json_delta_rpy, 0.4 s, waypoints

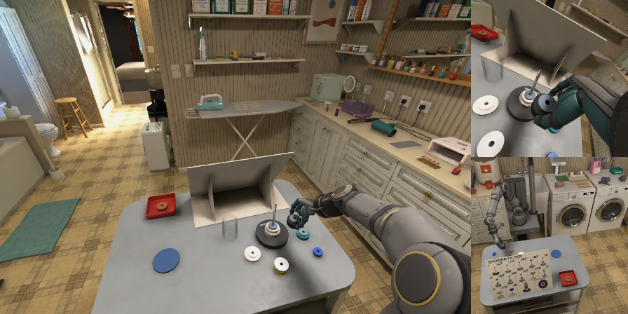R 462 -159 1003, 3 34 -94, 100 -9 0, 27, tips 13 12 104, 13 66 105, 5 37 56. Base. Camera 27 139 1537, 84 -19 -51, -22 -98 0

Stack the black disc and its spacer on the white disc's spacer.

{"arm": {"position": {"x": 56.8, "y": 37.0, "z": 50.6}, "rotation": {"roll": 0.3, "pitch": 0.0, "yaw": 3.2}, "grip": 0.14, "thumb": {"thumb_x": 0.3, "thumb_y": 5.4, "thumb_z": -0.6}, "index": {"index_x": 0.4, "index_y": -5.6, "index_z": -0.6}, "middle": {"middle_x": 0.0, "middle_y": 0.0, "middle_z": 0.5}}, "base": {"forward": 0.1, "left": -0.2, "turn_left": 0.0}}
